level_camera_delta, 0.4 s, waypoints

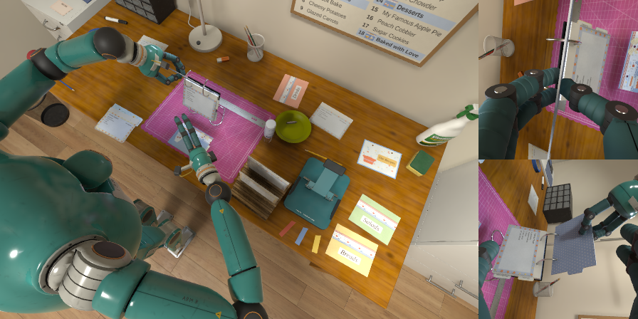R -180 664 332, -49 15 86, 3 -98 19, 120, tips 0 -69 145, 12 68 146, -12 68 146. L -213 635 545, 50 81 29, -39 52 -76, 0, tips 0 8 145, 12 -4 146, -12 -6 146. Base. Camera 948, -1 94 35, 100 1 0

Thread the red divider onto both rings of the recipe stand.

R500500500500500500501t500500500i500499500m500500500 L494512490508500495500t500486492i500514493m500510496 B500500500
